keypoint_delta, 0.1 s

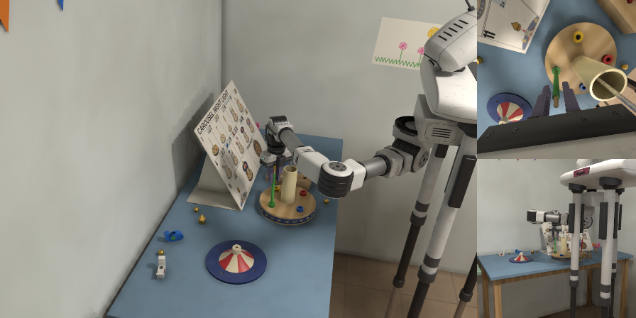R 158 944 1454, 0 100 0, 85 0 53, 24. Base. Camera 1912, 1 51 86, 100 -3 0

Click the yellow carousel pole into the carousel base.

R500486500
